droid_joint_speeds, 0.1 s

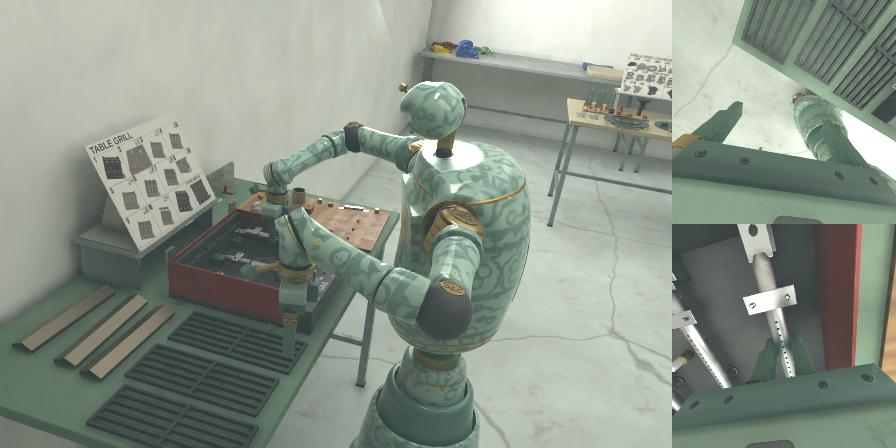R joints 93 57 -101 100 110 -89 88, 483 -312 77, 0 0 -100, -29 -96 0, 21. L joints 113 83 -95 119 138 -121 79, 383 399 236, -1 0 -100, 0 -100 0, 110. Torso joints 310. Base. Camera 346 1386 925, -2 -91 -42, -100 -2 10

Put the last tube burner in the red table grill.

[-0.16, 0.00, 0.03, -0.08, -0.10, 0.19, -0.15, 0.90, 0.00, 0.00, 0.00, 0.00, 0.00, 0.00, 0.01, 0.00, 0.000, 0.000, 0.000, 0.00]
